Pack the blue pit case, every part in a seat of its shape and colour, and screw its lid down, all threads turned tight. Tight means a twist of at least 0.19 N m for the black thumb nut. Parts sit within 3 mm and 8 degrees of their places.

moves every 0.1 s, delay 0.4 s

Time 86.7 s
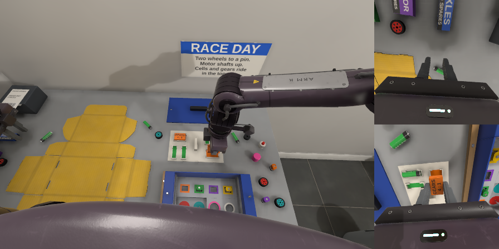C557 R522648318500600500496500400029e586548298 L335648333500600500503500600028e374551275 E507557

hold
hold
hold
hold
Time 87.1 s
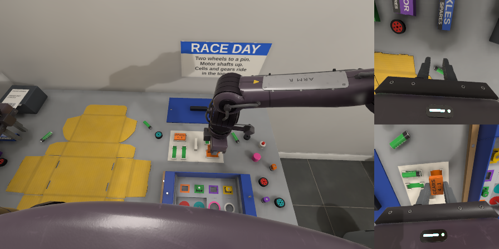C557 R522648318500600500496500400029e586548297 L336648333500600500503500600028e374551274 E507557

hold
hold
hold
hold
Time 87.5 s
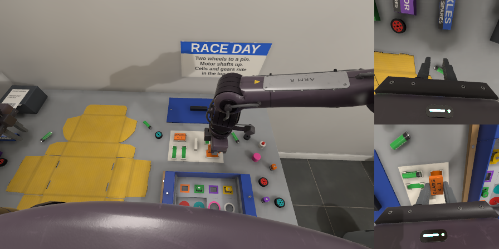C557 R522648318500600500496500400029e586548298 L336648333500600500503500600028e374551274 E507557

hold
hold
hold
hold
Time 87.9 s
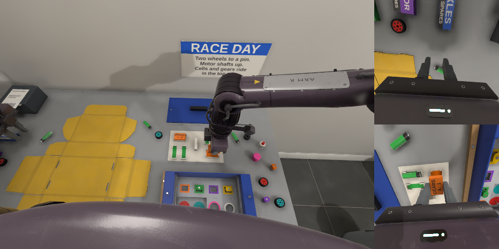C557 R522648318500600500496500400029e586548298 L336648333500600500503500600028e374551274 E507557

hold
hold
hold
hold
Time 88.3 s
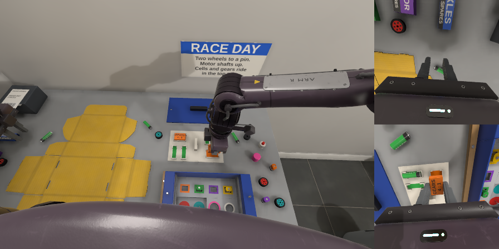C557 R522648318500600500496500400029e586548297 L336648333500600500503500600028e374551274 E507557

hold
hold
hold
hold
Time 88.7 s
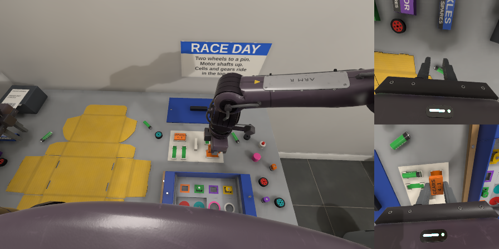C557 R522648318500600500496500400029e586548298 L336648333500600500503500600028e374551274 E507557

hold
hold
hold
hold
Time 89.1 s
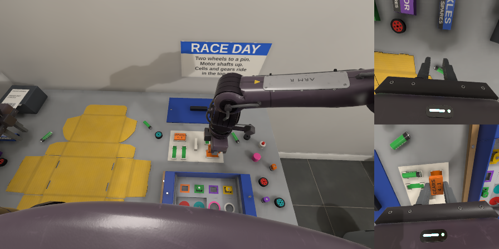C557 R522648318500600500496500400029e586548298 L336648333500600500503500600028e374551274 E507557

hold
hold
hold
hold
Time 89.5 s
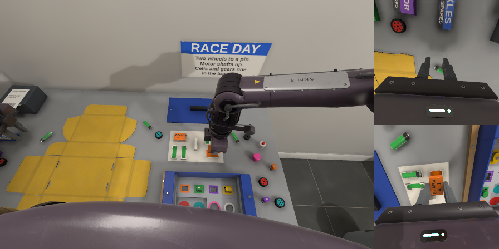C557 R522648318500600500496500400029e586548298 L336648333500600500503500600028e374551274 E507557

hold
hold
hold
hold
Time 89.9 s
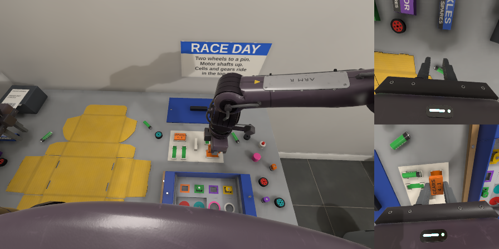C557 R522648318500600500496500400029e586548298 L336648333500600500503500600028e374551274 E507557

hold
hold
hold
hold
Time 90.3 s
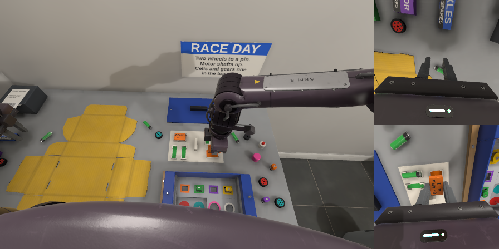C557 R522648318500600500496500400029e586548298 L336648333500600500503500600028e374551274 E507557

R501505498e498500502
R500511498
R500515499
R500517499
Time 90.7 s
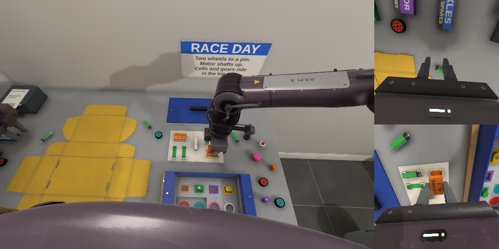C557 R522648318500600500496500400029e586548298 L336648333500600500503500600028e374551274 E507557

R501513499
R501508499
R501505499
R500504499
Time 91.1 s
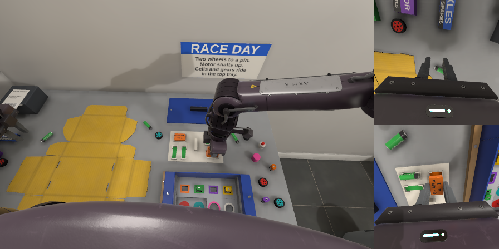C557 R522655318500600500496500400029e584552298 L336649333500600500503500600028e374551274 E507557

R500502499
hold
hold
hold
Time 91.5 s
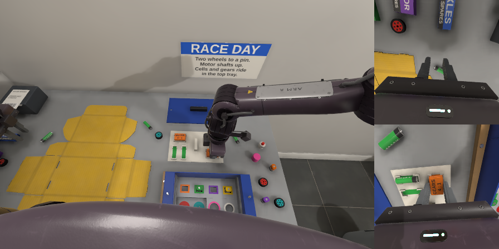C557 R522658318500600500496500400029e584554298 L336649333500600500503500600028e374551274 E507557

hold
hold
hold
hold
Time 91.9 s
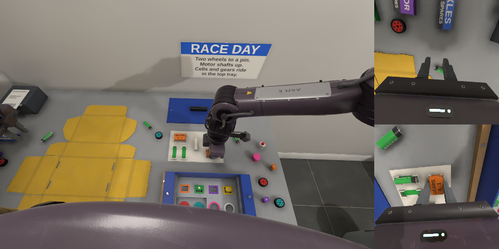C557 R522658318500600500496500400029e584554298 L336649333500600500503500600028e374551274 E507557

hold
hold
hold
hold
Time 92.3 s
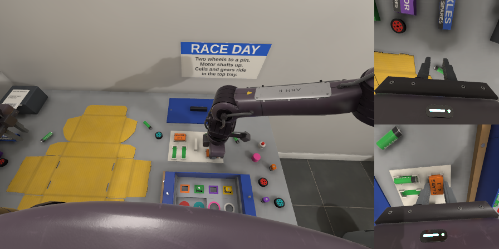C557 R522658318500600500496500400029e584554298 L336649333500600500503500600028e374551274 E507557

hold
hold
hold
hold
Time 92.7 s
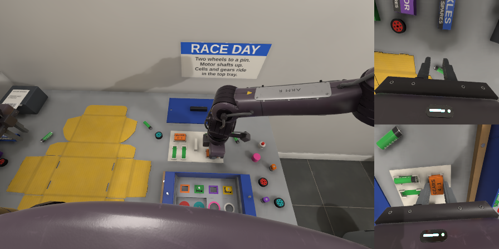C557 R522658318500600500496500400029e584554298 L336649333500600500503500600028e374551274 E507557

hold
hold
hold
hold
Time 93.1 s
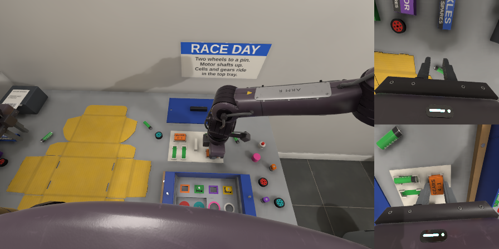C557 R522658318500600500496500400029e584554298 L336649333500600500503500600028e374551274 E507557

hold
hold
hold
hold
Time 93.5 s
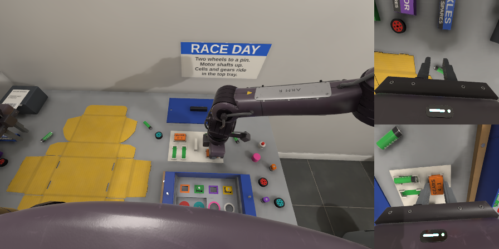C557 R522658318500600500496500400029e584554298 L336649333500600500503500600028e374551274 E507557

hold
hold
hold
hold
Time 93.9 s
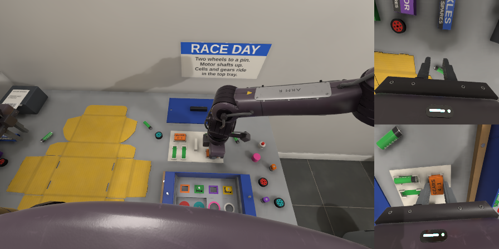C557 R522658318500600500496500400029e584554298 L336649333500600500503500600028e374551274 E507557

hold
hold
hold
hold
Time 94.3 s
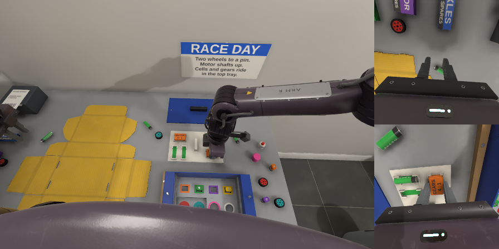C557 R522658318500600500496500400029e584554298 L336649333500600500503500600028e374551274 E507557

hold
hold
hold
hold
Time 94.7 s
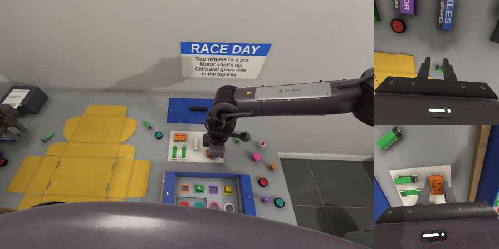C557 R522658318500600500496500400029e584554298 L336649333500600500503500600028e374551274 E507557

hold
hold
hold
hold
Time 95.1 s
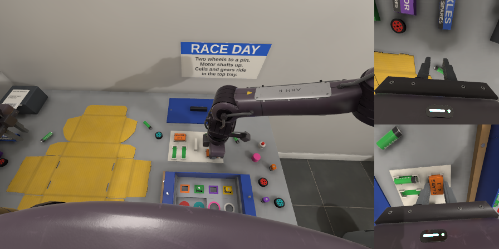C557 R522658318500600500496500400029e584554298 L336649333500600500503500600028e374551274 E507557

hold
hold
hold
hold
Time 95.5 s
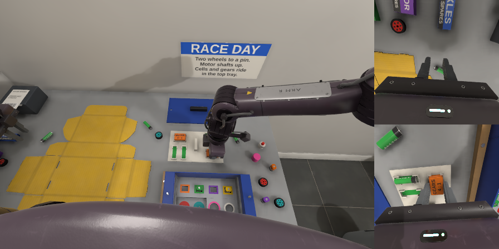C557 R522658318500600500496500400029e584554298 L336649333500600500503500600028e374551274 E507557

hold
hold
hold
hold
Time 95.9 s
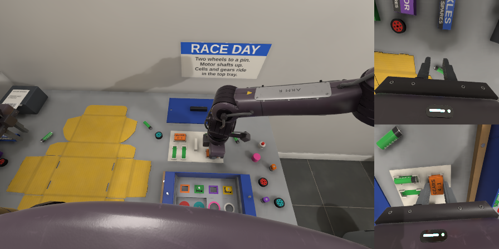C557 R522658318500600500496500400029e584554298 L336649333500600500503500600028e374551274 E507557

R501500499501500500510
R501500499501500500509
hold
hold
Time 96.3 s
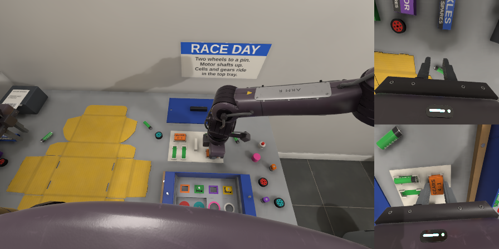C557 R522658318500600500496500400029e584554298 L336649333500600500503500600028e374551274 E507557

hold
hold
R501498499 L502498499500500500518
R502492499
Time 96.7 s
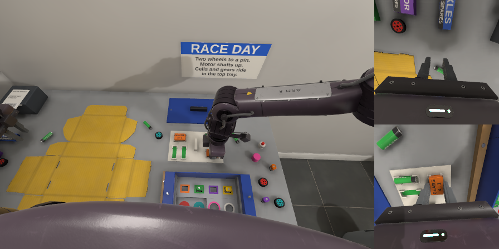C557 R522658318500600501496501400031e584554298 L336649333500600500503500600028e374551274 E507557

R504485500
R516481507 L501499498
R530480514 L500499498
R541484518e522486487
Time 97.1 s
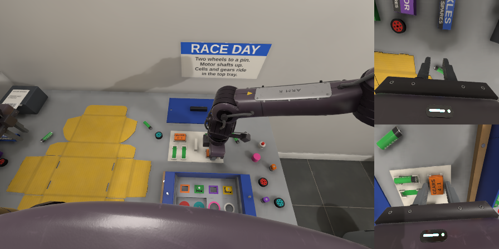C557 R522657318500600501496501400038e585553298 L336649333500600500503500600029e374551274 E507557

R546490522e522487486
R548494523e520492486 L500499498
R548495523e518495487
R548497523500500500500e513497490 L500500498
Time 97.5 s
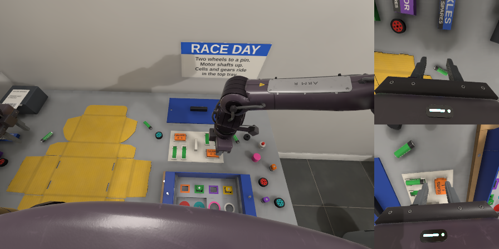C557 R531650323500600501496501400038e593547294 L336649333500600500503500600046e374552274 E507557

R549500522e511498491 L500500499
R549501523e507499494 L500500499
R548500523e503499497 L500500499
R547500523 L500499499
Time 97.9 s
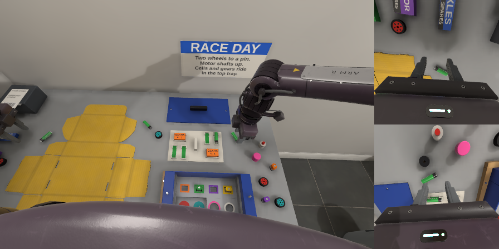C557 R552646333500600500496500400038e601543287 L335648333500600500503500600046e374550275 E507557

R546501521 L500499498
R538501517
R529502513 L500499498
R517501508
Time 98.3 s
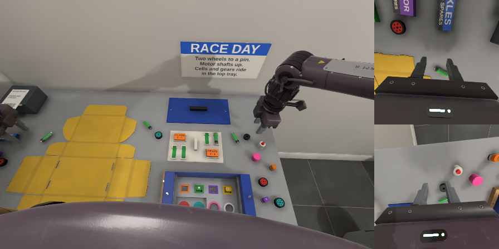C557 R575647345500600500496500400038e604544285 L335649333500600500503500600046e374552275 E507557

R508500503
hold
hold
hold
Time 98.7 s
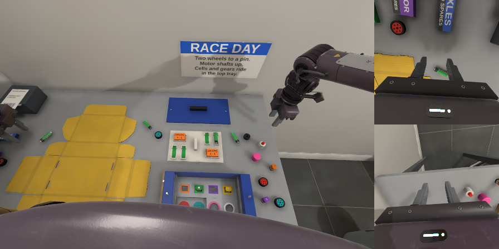C557 R588648351500600500496500400038e603544286 L334649333500600500503500600046e374551275 E507557

R501500499
hold
hold
hold
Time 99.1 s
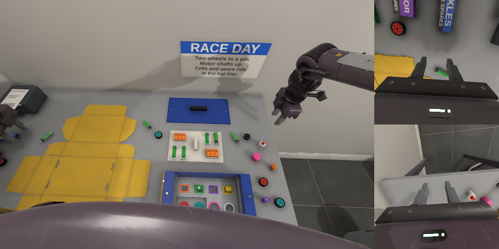C557 R589648352500600500496500400038e603545286 L334649333500600500503500600046e374551275 E507557

hold
hold
hold
hold
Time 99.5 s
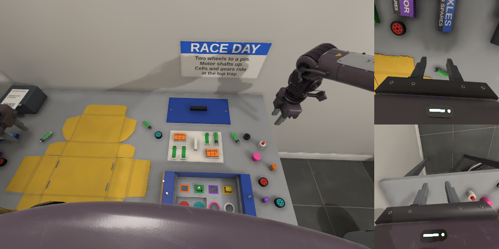C557 R589648352500600500496500400038e603545286 L334649333500600500503500600046e374551275 E507557

hold
hold
hold
hold
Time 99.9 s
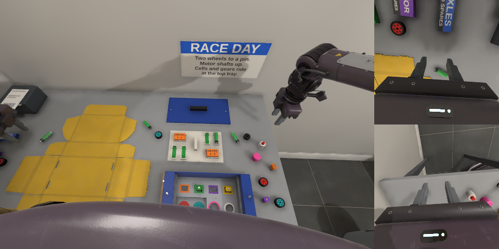C557 R589648352500600500496500400038e603545286 L334649333500600500503500600046e374551275 E507557

hold
hold
hold
B497502500
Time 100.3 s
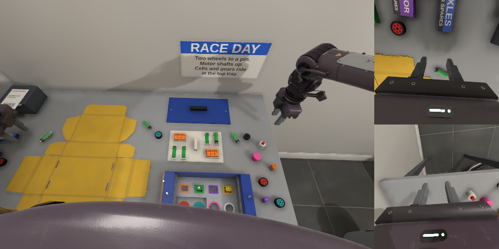C557 R589648352500600500496500400038e603545286 L334649333500600500503500600046e374551275 E507557

B488506500
B474513499
B462519499
B455523499
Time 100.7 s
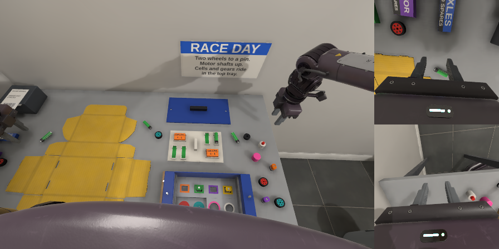C557 R589648352500600500496500400038e603545285 L334649333500600500503500600046e374551275 E507557

B455523500
B462519499
B474513499
B489506499
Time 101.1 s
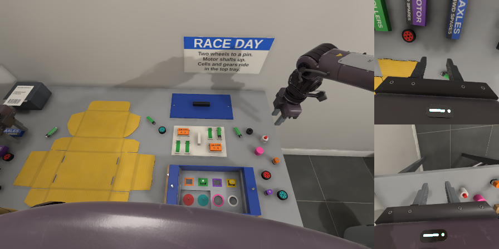C557 R583644344500600501495501400038e597541277 L328645328500600500505500600046e367548270 E507557

hold
R503501501
hold
hold
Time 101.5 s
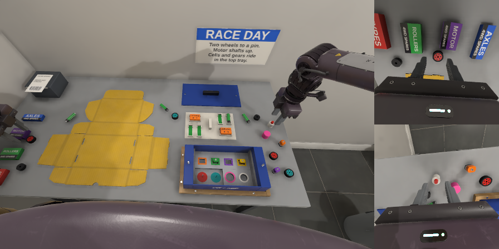C556 R594643350500600501496501400038e608541285 L340645333500600500504500600046e379547277 E507557

hold
hold
L502499500
hold
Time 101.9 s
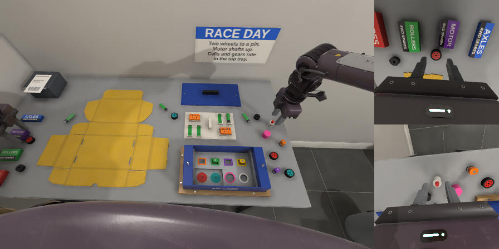C557 R595649350500600500496500400038e609546284 L341650331500600499503501600046e380552273 E507557

hold
hold
hold
hold
